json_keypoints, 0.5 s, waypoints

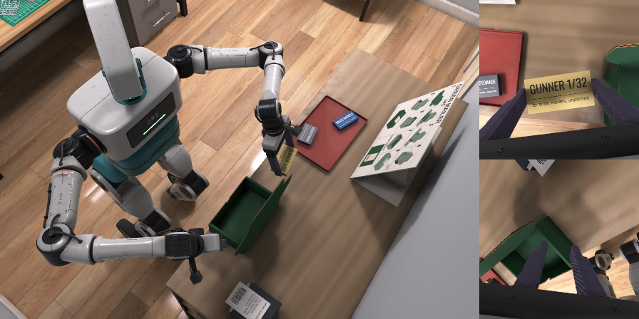R 530 -158 139, 7 42 -90, -73 -60 -33, 40. L 518 229 118, 30 8 -95, 24 -97 -1, 109. Base. Camera 795 -418 1348, -28 39 -88, 79 62 2
{"right": {"points": [521.5, -208.6, 248.0, 552.1, -140.3, 149.5, 508.3, -176.1, 129.4]}, "left": {"points": [481.8, 219.3, 232.1, 533.2, 166.7, 117.5, 502.3, 291.6, 118.5]}, "base": [0.0, 0.0, 0.000]}

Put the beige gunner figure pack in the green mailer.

{"right": {"points": [521.5, -208.8, 247.9, 552.1, -140.4, 149.5, 508.3, -176.1, 129.4]}, "left": {"points": [479.4, 47.7, 227.7, 521.1, -12.5, 113.8, 511.7, 112.8, 113.4]}}
